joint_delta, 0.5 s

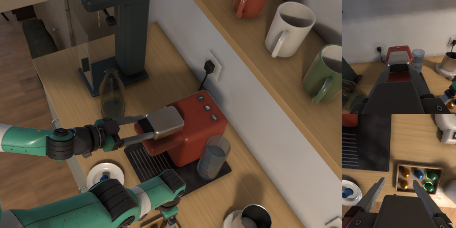R joints -12 39 16 0 -55 12, 379 -116 72, 0 0 -100, 0 -100 0, 80. L joints -32 -9 97 -58 -36 64, 413 83 263, 94 0 -34, 0 -100 0, 50. Torso joints 607. Base. Camera 135 -366 1146, 35 43 -83, 87 -49 11

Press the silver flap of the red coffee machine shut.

R501492518500489499500 L501512435449524566490 B500500500
